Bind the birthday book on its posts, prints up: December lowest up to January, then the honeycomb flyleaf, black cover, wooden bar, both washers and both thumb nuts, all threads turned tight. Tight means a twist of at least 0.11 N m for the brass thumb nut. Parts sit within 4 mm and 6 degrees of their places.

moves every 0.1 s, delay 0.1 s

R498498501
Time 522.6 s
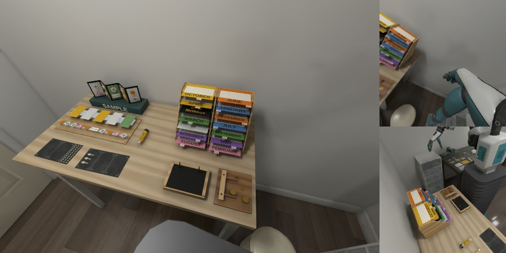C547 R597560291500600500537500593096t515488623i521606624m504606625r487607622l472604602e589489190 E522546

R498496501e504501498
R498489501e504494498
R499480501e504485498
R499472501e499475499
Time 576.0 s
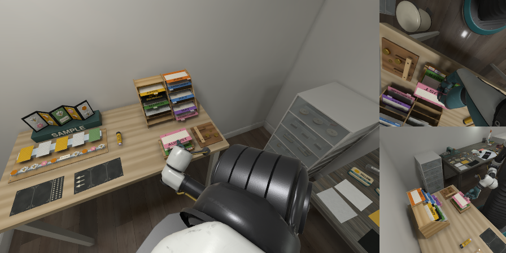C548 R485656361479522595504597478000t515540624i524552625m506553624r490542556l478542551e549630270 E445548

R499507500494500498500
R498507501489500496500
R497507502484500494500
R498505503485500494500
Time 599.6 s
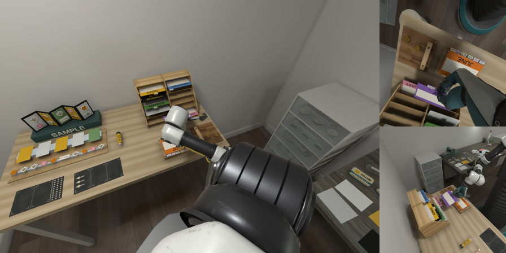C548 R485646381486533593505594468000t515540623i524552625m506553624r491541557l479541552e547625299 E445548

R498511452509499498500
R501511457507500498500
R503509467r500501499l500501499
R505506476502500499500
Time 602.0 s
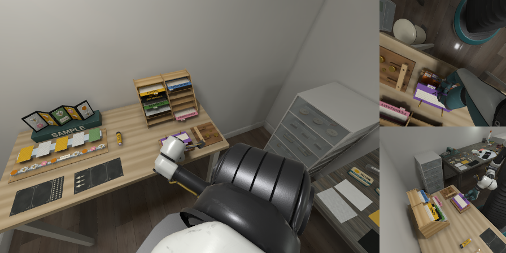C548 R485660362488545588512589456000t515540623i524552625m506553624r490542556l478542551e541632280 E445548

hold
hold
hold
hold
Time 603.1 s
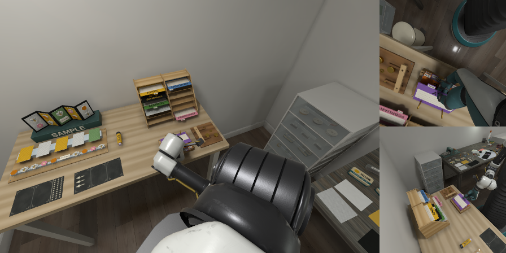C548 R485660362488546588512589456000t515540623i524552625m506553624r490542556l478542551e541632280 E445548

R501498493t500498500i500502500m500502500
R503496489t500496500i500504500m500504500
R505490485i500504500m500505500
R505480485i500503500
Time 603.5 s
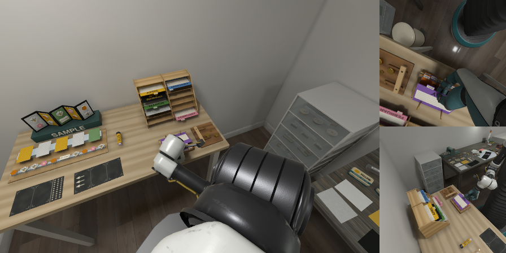C548 R486659359488546588512589456004t515537624i524555625m506556625r490542556l478542551e542632277 E445548

R500471498i500503500
R492466515500500500500t500499500i500504500m500502500r500498503l500500503
R482472534500498502500r500498506l501498505
R475481544500496504500t500498500r500499505l501497506
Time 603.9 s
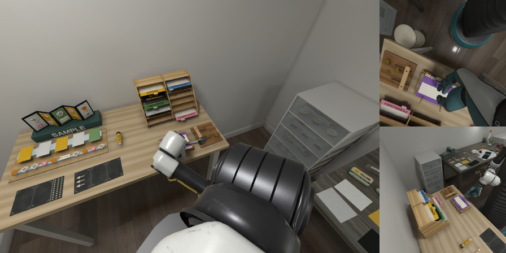C548 R485648361487545588512589456009t515535624i524559625m506559625r490541558l478542552e541631287 E445548

R471487549501495504500m500501500r500500503l500499503
R469486549501496503500t500499501r500500502l500500502
R467484547501498502500r500500502l500500502
R467480546502499501500r500500502
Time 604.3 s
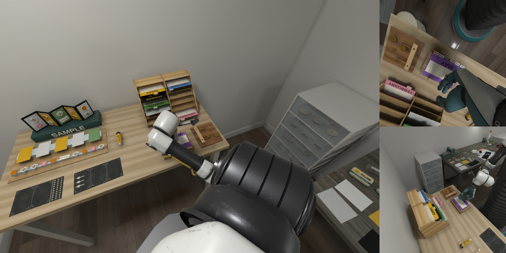C548 R472642382480544588510590457012t515533624i524560625m506560625r490540563l478540558e531627303 E445548

R467478545r500500502
R468477546502500500500r500500502
R469478546r500500502l500499501
R470480544502500501500
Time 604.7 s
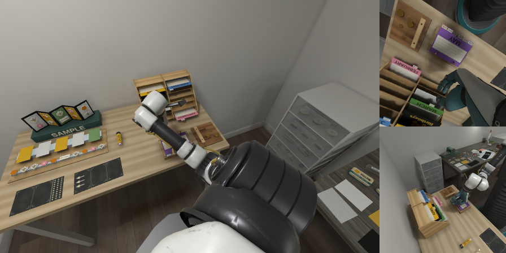C548 R461635398480542588509591459012t515533625i524560625m506560625r490540565l478540559e512621314 E445548

R473482542
R476487539501500500500
R481494537497500499500
R484500532494500498500l501500500
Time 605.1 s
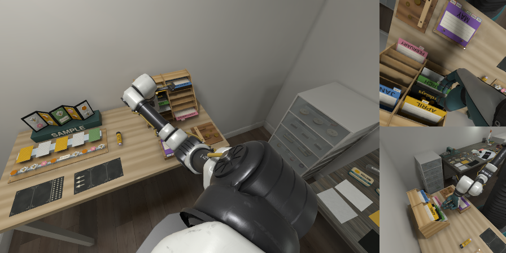C548 R450630417480542588509591459012t515533625i524560625m506560625r490540566l478539559e496609322 E445548

R488502526495500499500
R491501520
R494499516499500500500
R495498512
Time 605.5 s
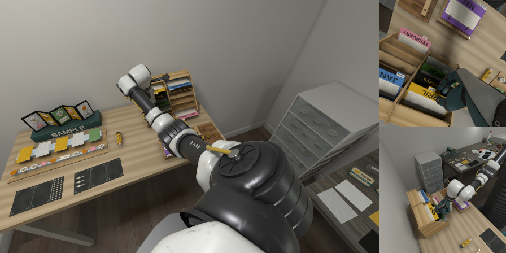C548 R447631426481547586510588454012t515533625i524560625m506560625r490540566l479539560e487597328 E445548

hold
hold
hold
hold
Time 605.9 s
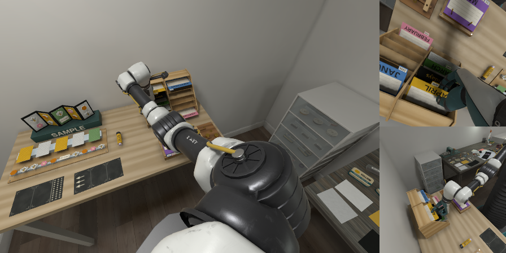C548 R445631428481547586510588454012t515533625i524560625m506560625r490540566l479539560e485594329 E445548

R501498499
R501497499t500506500i500495500m500496500
hold
R501496498t500506500i500495500m500496500
R501496498501500500500t500506500i500495500m500496500
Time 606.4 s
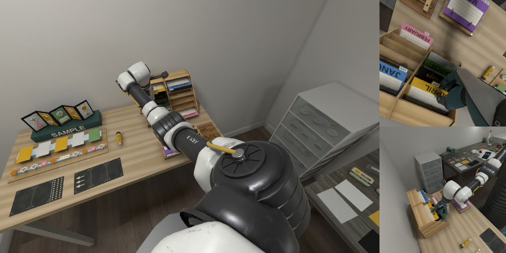C548 R445631429481547586510588454003t515538625i524556625m506557625r490540566l479539560e485594329 E445548

R502495497i500495500m500496500
R502495496t500503499i499498499m501500500
R504493492502500500500t501508497i498497498m500499499r500500499
R507492485503500500500t501514494i498495497m499496497r500500497l500500498
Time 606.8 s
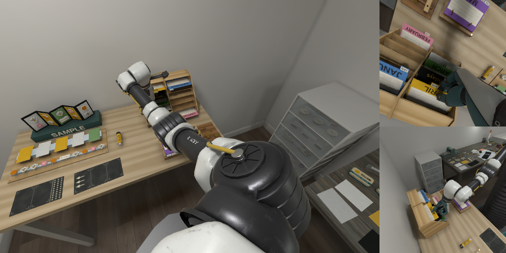C548 R446630428481546586510589455001t515539625i524554626m507556625r490540566l479539560e486596328 E445548

R511492474504500501500t502516494i498493497m499493497
R515493463505500501500r500500497l501500497
R518496455505500501500i499492497r500500497
R521498451504500501500r500500497l501501497
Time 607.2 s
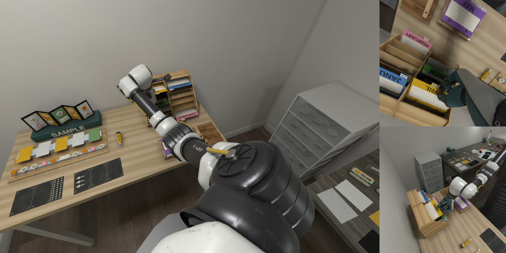C548 R451627417480541589509591460000t515542624i523554625m506555625r490540563l479539557e498611321 E445548

R523503449503500501500r500500497
R525510449503500501500
R527517452503500501500i498494498r500501497l500500498
R528522455
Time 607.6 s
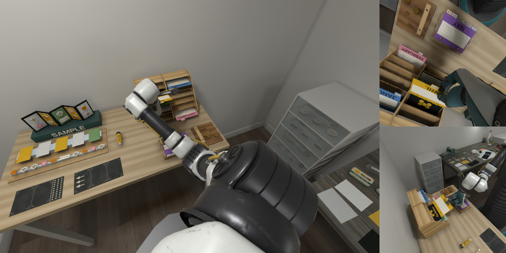C548 R461631396479536591508593465000t515542624i524553625m506554625r490540559l479540554e514623311 E445548

R529526457502500500500
R528527457503500500500r499501498l500501498
R526526457504500500500
R525525457506500500500
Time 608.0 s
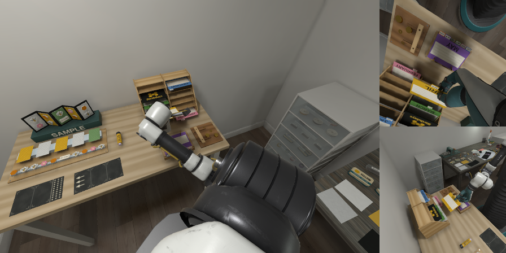C548 R472641380479533592508594468000t515542624i524554625m506554625r490542557l479541552e531630296 E445548

R523522458507500500500
R520520459507500500500r500502499l500501500
R516516464506500499500
R512511472
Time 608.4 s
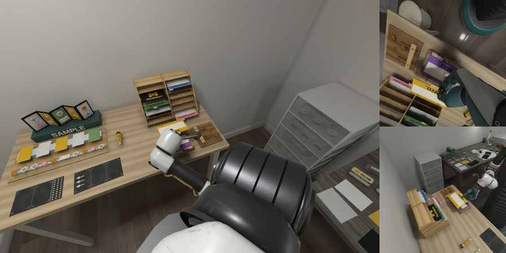C548 R480649366479525594507597476000t515542624i524553625m506554625r490543556l478541551e541632275 E445548

R507506482
R503502491
hold
R499499500500500500500
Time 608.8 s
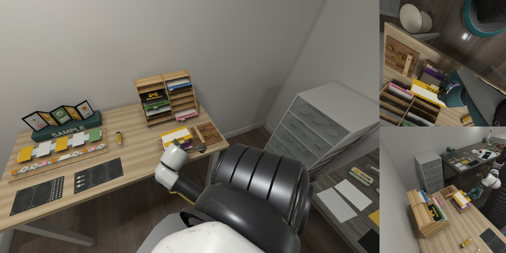C548 R483651360479524595508597478000t515542624i524553625m506554625r490543556l478542551e543632268 E445548

hold
hold
R497501500500500501500
R496504501
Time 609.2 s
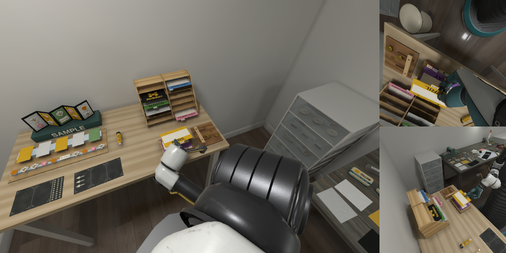C548 R483651360479524595508597478000t515542624i524553625m506554625r490543556l478542551e543632269 E445548

R496505502500501501500
R497505502501501501500
R497504501
R498505500500500501500
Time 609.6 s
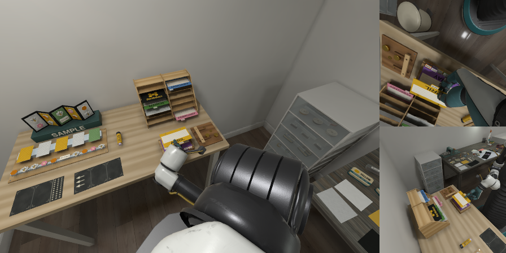C548 R482654361479523595506597478000t515542624i524553625m506554625r490543556l478542551e542632268 E445548

R499505499
R499505499
R499505499
R499505500
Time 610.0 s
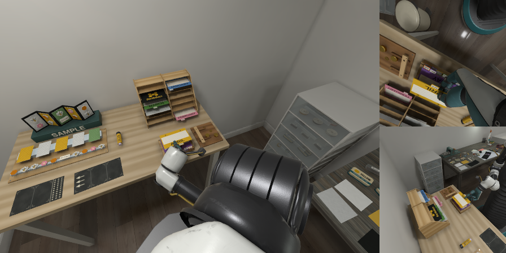C548 R481656361479523595505597478000t515542624i524553625m506554625r490543556l478542551e542632268 E445548

R499504500495500498500
R498503501490500496500
R497501502486500495500
R497501503485500494500
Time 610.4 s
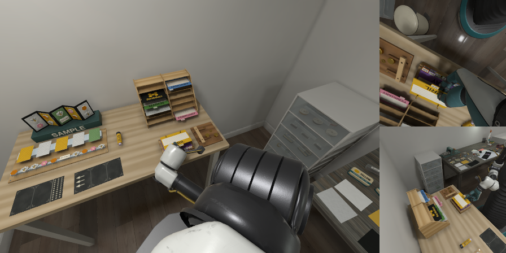C548 R481659361480534592509594467000t515542624i524554625m506554625r490543556l478542551e541633273 E445548

R498500502489500495500
hold
hold
hold
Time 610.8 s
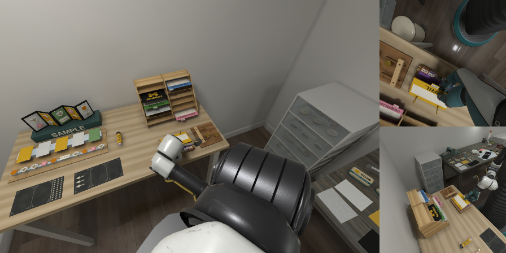C548 R481659361482544588513590458000t515542624i524554625m506554625r490543556l478542551e539633278 E445548

R500498498t501511496i499495498m499495497
R500498497t500504499i500498500m500498499
R502498494t500499500i500501500m500501500
R504498489t500497500i500503500m500503500
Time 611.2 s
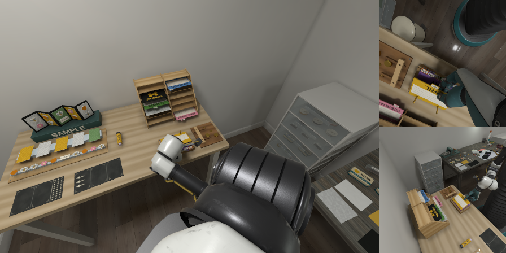C548 R482659360482544588513590458000t515540625i524554626m506555625r490543556l478542551e539633277 E445548

R507497480t500496500i500505500m500505500
R509494475t500493499i500507499m500507500r500499502l500500502
R507483480t500494500i500504500m500504501r500498506l500499503
R503474491t500497500m500501500r500498504l501497504
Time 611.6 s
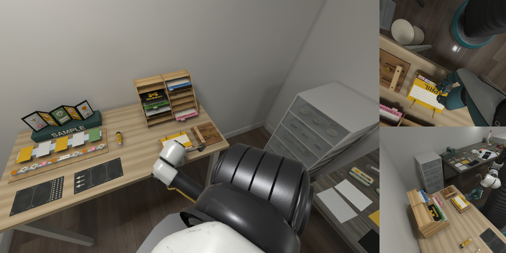C548 R485657353482544588513590458012t515534624i524561625m506561625r490542558l478541553e541633270 E445548

R496471510m500499500r500498506l501498505
R490477527500500501500r500499505l500500503
R485486543499500502500l500500503
R484495551499500503500r500500502
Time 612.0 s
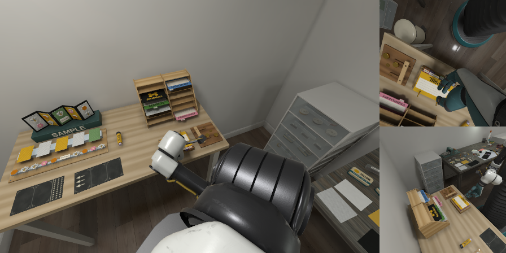C548 R482648361481544588512590458012t515533624i524561625m506561625r490540565l478540557e541631284 E445548

R484498555499500502500r500500501
R483498555499500502500r500500501l500500501
R480495553
R476494551498499501500
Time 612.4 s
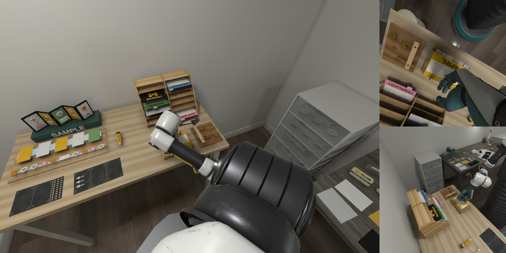C548 R476647383481544588509590457012t515533624i524561625m506560625r490540566l478539559e536626303 E445548

R472492550498499500500l501500501
R471491549498500499500
R473492546
R476494542
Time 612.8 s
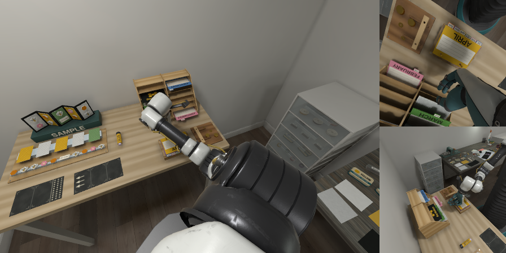C548 R465645403481547586510588454012t515533624i524561625m506560625r490540566l479539560e517620315 E445548

R480498536
R484502530500499500500
R489502524
R492500519
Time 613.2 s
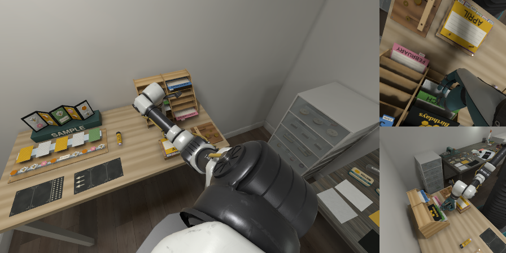C548 R459646416480547586510588454012t515533624i524561625m506560625r490540566l479539560e504613321 E445548

R493499515
R494499511
R497498505
hold
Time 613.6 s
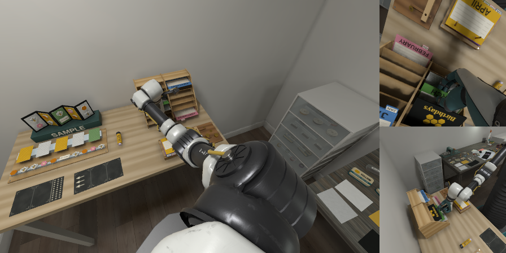C548 R456646422480547586510588454012t515533624i524561625m506560625r490540566l479539560e499609324 E445548

hold
hold
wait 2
R501497499
hold
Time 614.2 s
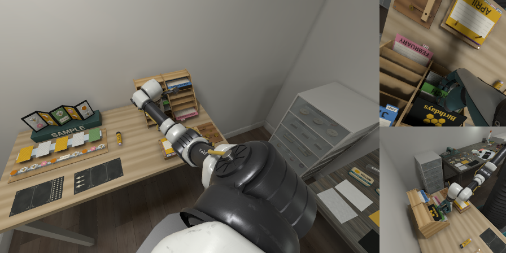C548 R456646422480547586510588454012t515533624i524561625m506560625r490540566l479539560e499609324 E445548

R501497498
hold
hold
R500497499t500505500i500495500m500496500
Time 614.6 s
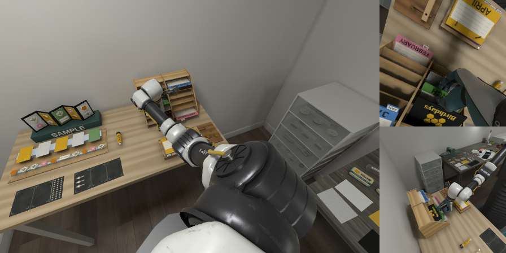C548 R457646421480547586510588454012t515533624i524561625m506560625r490540566l479539560e500609324 E445548

hold
R500496499500501500500t500505500i499494500m500495500
Rt500505500i499494500m500495500
R500496498t500505500i500494500m500495500
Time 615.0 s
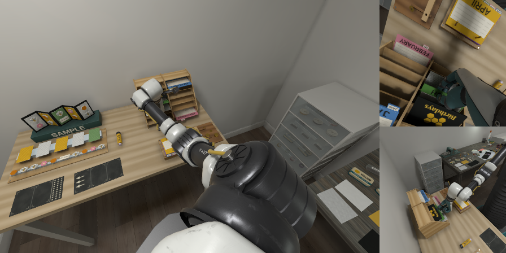C548 R457645422481547586510588454002t515538625i524555626m506555625r490540566l479539560e499609324 E445548

R501496497501500500500t500500499i500498500m500497500
R504494490502500500500t501507497i499497498m500498498r500500499l500500499
R508493482504500501500t502513495i498495497m500497497r500500497l500500497
R512492470505500501500t502517494i498494497m500495497
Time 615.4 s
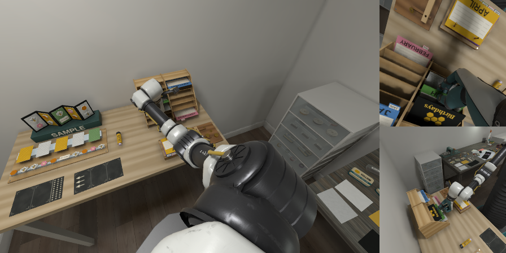C548 R459643417480544588509590457000t515540624i524553625m507554625r490540564l479539558e503612322 E445548

R516493461505500501500r500500497l501500497
R520495453504500501500t501514495i498493497r500500497l501501498
R522498451504500501500m499494497r500500497l501501498
R526501450504500501500r500500497l500500498
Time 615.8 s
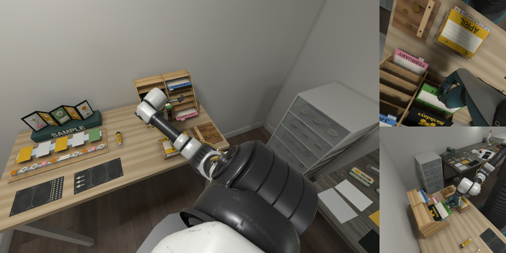C548 R466642400480539590508592462000t514541624i523552625m507554625r490540561l479540555e519622313 E445548

R530504452504500501500
R533506454504500501500t502514495i499494498r500501497l500500498
R534507455504500501500
R530510456506500500500
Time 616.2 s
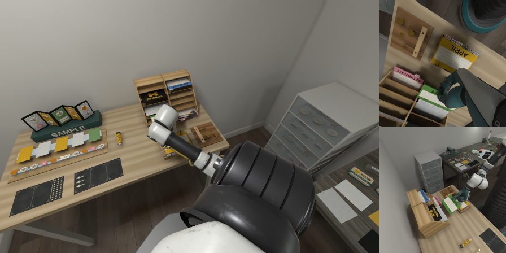C548 R477644384479534592507594467000t514541624i523553625m506554625r490541558l479540553e540626301 E445548

R526512456507500500500r499501498l500501498
R522514458507500500500
R518513462507500499500
R513510469r500502499l500501499
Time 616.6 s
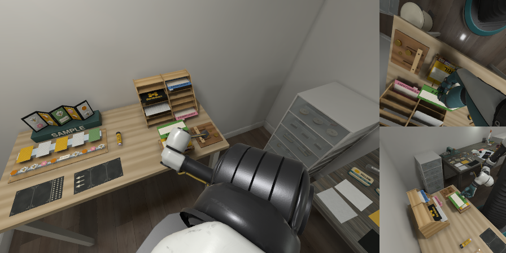C548 R487649368479525594507597476000t515541624i523553625m506554625r490541556l478541551e552628283 E445548

R509507478
R504503488
hold
hold
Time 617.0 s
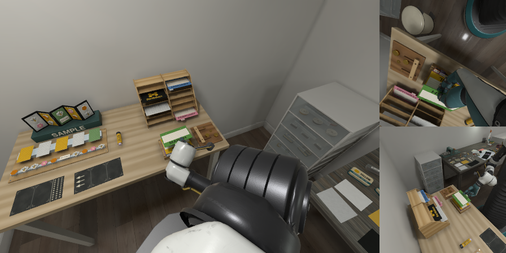C548 R490651363479524595508597477000t515541624i523553625m506554625r490543556l478542551e554628276 E445548

hold
hold
hold
R497499500
R496500500
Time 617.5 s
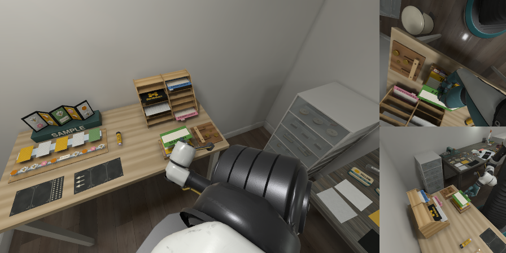C548 R489651363479524595508597477000t515541624i523553625m506554625r490543556l478542551e554628275 E445548

hold
hold
hold
R500501500500500501500
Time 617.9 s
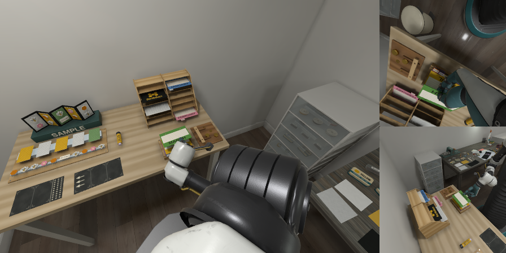C548 R489652363479524595508597477000t515541624i523553625m506554625r490543556l478542551e553628275 E445548

R500504500499500502500
R500506500499500502500
R499506499500500502500
R498506499
